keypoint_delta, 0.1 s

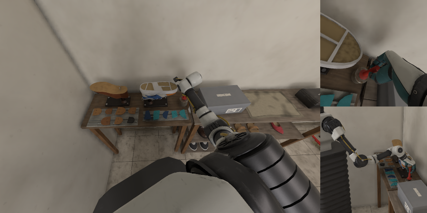R 191 610 624, 0 100 0, 14 0 99, 10, tips 16 35 124, 21 61 126, 4 59 126, -12 54 122, -27 56 109. Base. Head -30 52. Camera 754, 0 79 62, 100 0 0

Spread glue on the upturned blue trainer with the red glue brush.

R500463500501500510498500491t502525490i499483494m500492496r500500500l500500500 B500500500 E500500
